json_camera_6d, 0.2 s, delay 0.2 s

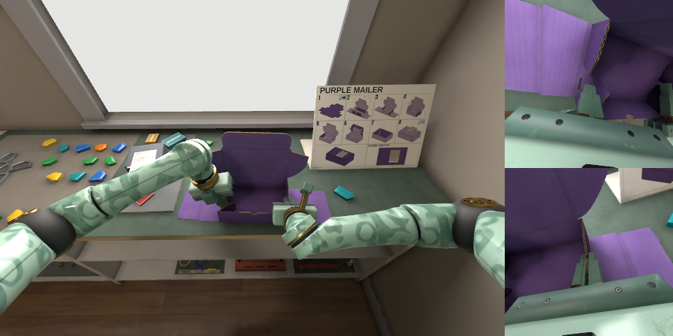R 112 105 601, 1 -18 98, 100 2 -1, 2. L -85 116 581, 25 67 69, 97 -18 -18, 0. Base. Head 0 46. Camera 1337, 0 -69 -72
{"right": {"position": [0.112, 0.105, 0.601], "rotation": [0.017, -0.983, -0.185, 1.000, 0.020, -0.011], "gripper": 0.002}, "left": {"position": [-0.085, 0.116, 0.581], "rotation": [0.000, -0.717, 0.697, 0.967, -0.177, -0.182], "gripper": 0.000}, "base": [0.000, 0.000, 0.000], "head": [-0.002, 0.804]}

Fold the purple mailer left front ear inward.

{"right": {"position": [0.113, 0.109, 0.606], "rotation": [0.012, -0.983, -0.185, 1.000, 0.013, -0.006], "gripper": 0.001}, "left": {"position": [-0.064, 0.127, 0.568], "rotation": [0.000, -0.718, 0.696, 0.967, -0.179, -0.184], "gripper": 0.000}, "base": [0.000, 0.000, 0.000], "head": [-0.002, 0.804]}
